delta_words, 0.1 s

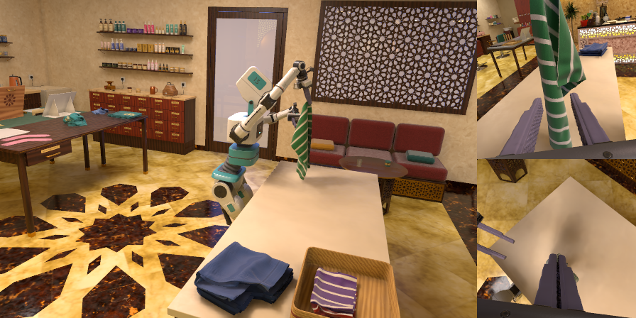R 483 304 2278, 39 89 23, 32 10 -94, 2. L 467 504 2459, 4 28 -96, -100 0 -4, 46. Base. Camera 857, 1 30 95, 100 -5 0

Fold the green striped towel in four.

R right 0 tipaway 0 close 2 B500500500
